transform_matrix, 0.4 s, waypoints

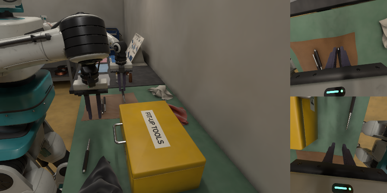R 313 -47 85, 0 1 -100, -100 2 0, 29. L 467 266 60, 1 1 -100, 100 -3 1, 15. Base. Camera 373 -701 511, 22 86 -46, 97 -23 3
right matrix: -0.024 -1.000 0.003 0.313 -1.000 0.024 0.009 -0.047 -0.009 -0.002 -1.000 0.085; gripper: 0.029
left matrix: 0.026 1.000 0.008 0.467 1.000 -0.026 0.009 0.266 0.009 0.008 -1.000 0.060; gripper: 0.015
base: 0.000 0.000 0.000

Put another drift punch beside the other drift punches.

right matrix: -0.043 -0.999 -0.005 0.296 -0.999 0.043 0.001 -0.140 -0.001 0.005 -1.000 0.085
left matrix: 0.010 1.000 0.000 0.404 1.000 -0.010 0.005 0.263 0.005 0.000 -1.000 0.051; gripper: 0.000
